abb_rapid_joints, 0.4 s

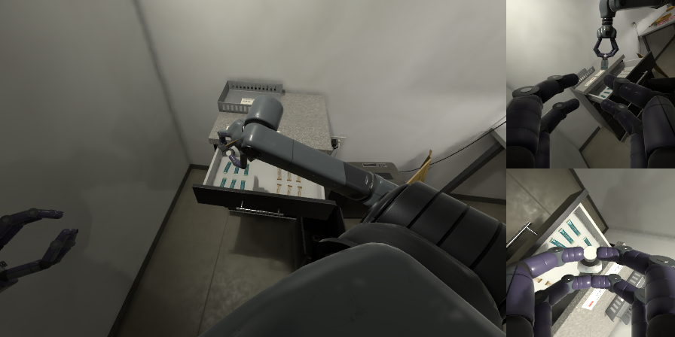R joints -8 52 -4 137 36 -81 33, 583 -306 300, 55 6 -83, 83 7 55, 12, tips 23 -15 155, 22 15 155, -22 7 154, -22 -6 154. L joints 0 14 21 111 106 -94 -9, 560 188 360, 19 -98 -1, -81 -15 -57, 36, tips 22 27 176, 22 -28 176, -22 -27 176, -22 27 176. Torso joints 721. Camera 113 -47 812, 53 -39 -75, -59 -80 0
T_ROB_R: MoveAbsJ [-7.5,51.6,-4.2,137.5,35.5,-80.8,33.3], vmax, fine, tool0;
T_ROB_R: g_MoveTo 11.8;
T_ROB_R: Set_thumb [22.8,-15.5,155.5];
T_ROB_R: Set_index [22.1,15.5,155.2];
T_ROB_R: Set_middle [-22.1,6.8,153.6];
T_ROB_R: Set_ring [-22.1,-6.4,154.0];
T_ROB_L: MoveAbsJ [0.3,14.3,20.9,111.4,106.3,-93.7,-8.6], vmax, fine, tool0;
T_ROB_L: g_MoveTo 35.6;
T_ROB_L: Set_thumb [22.3,27.2,176.0];
T_ROB_L: Set_index [22.1,-27.5,175.8];
T_ROB_L: Set_middle [-22.1,-27.3,175.8];
T_ROB_L: Set_ring [-22.1,27.1,175.7];
Set_torso [721.0];

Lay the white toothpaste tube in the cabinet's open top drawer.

T_ROB_R: MoveAbsJ [2.3,67.5,-12.8,130.1,44.8,-88.8,6.0], vmax, fine, tool0;
T_ROB_R: g_MoveTo 0.0;
T_ROB_R: Set_thumb [22.5,-3.0,148.1];
T_ROB_R: Set_index [22.1,-4.4,143.8];
T_ROB_R: Set_middle [-22.1,-10.4,142.6];
T_ROB_R: Set_ring [-22.1,11.0,142.7];
T_ROB_L: g_MoveTo 36.2;
T_ROB_L: Set_thumb [22.3,27.2,175.9];
T_ROB_L: Set_index [22.1,-27.7,175.7];
T_ROB_L: Set_middle [-22.1,-27.0,175.7];
T_ROB_L: Set_ring [-22.1,28.1,175.6];
